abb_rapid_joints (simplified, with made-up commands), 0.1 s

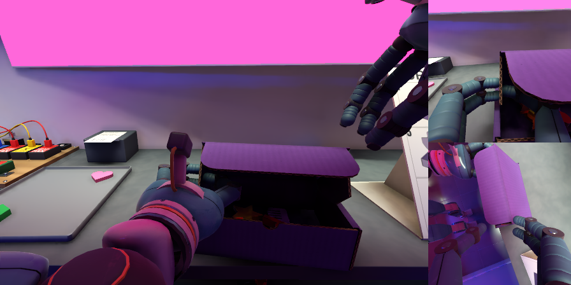R joints 76 78 -51 121 98 -72 78, 429 -173 196, 17 36 -92, 95 -30 5, 45, tips 0 -32 145, 12 31 146, -12 30 146. L joints 52 33 -74 117 -36 -81 173, 500 16 101, 98 -17 -12, -18 -98 -8, 0, tips 0 9 129, 12 -7 130, -12 -5 131. Torso joints 471. Base. Head 0 17. Camera 200 0 247, 96 0 -30, 0 -100 0
T_ROB_R: MoveAbsJ [75.9,77.7,-51.1,121.0,98.4,-72.3,78.1], v10, fine, tool0;
T_ROB_R: g_MoveTo 45.1;
T_ROB_R: Set_thumb [0.0,-31.5,145.4];
T_ROB_R: Set_index [11.5,31.0,146.4];
T_ROB_R: Set_middle [-11.5,30.3,146.4];
T_ROB_L: MoveAbsJ [52.2,33.0,-74.3,117.0,-36.1,-81.0,173.0], v10, fine, tool0;
T_ROB_L: g_MoveTo 0.0;
T_ROB_L: Set_thumb [0.0,8.9,129.2];
T_ROB_L: Set_index [11.5,-6.6,130.4];
T_ROB_L: Set_middle [-11.5,-5.4,130.8];
Set_torso [471.0];
Set_base [0.0,0.0,0.0];
Set_head [-0.1,17.2];

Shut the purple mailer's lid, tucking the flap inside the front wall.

T_ROB_R: MoveAbsJ [86.5,61.3,-56.4,110.5,96.4,-85.0,78.5], v800, fine, tool0;
T_ROB_R: g_MoveTo 45.2;
T_ROB_R: Set_thumb [0.0,-31.8,145.8];
T_ROB_R: Set_index [11.5,30.8,146.4];
T_ROB_R: Set_middle [-11.5,30.2,146.5];
T_ROB_L: MoveAbsJ [52.5,33.0,-74.6,116.9,-35.9,-80.7,172.5], v30, fine, tool0;
T_ROB_L: Set_thumb [0.0,-3.5,119.4];
T_ROB_L: Set_index [11.5,6.9,122.9];
T_ROB_L: Set_middle [-11.5,6.5,122.4];
Set_base [0.0,0.1,0.0];
